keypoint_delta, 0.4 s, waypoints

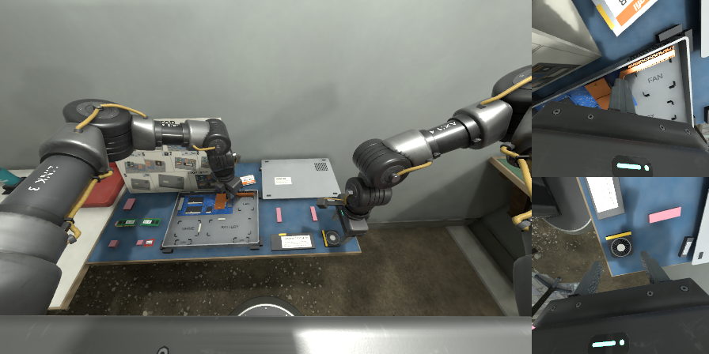R 232 554 248, 0 100 1, -5 -1 100, 68. L -139 606 411, 0 100 1, 81 1 -59, 0. Base. Head 0 50. Camera 643, 0 77 64, 100 0 0

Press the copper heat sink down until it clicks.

R500501502499499500499500500 L499498500500499499500499499 B500500499 E500500
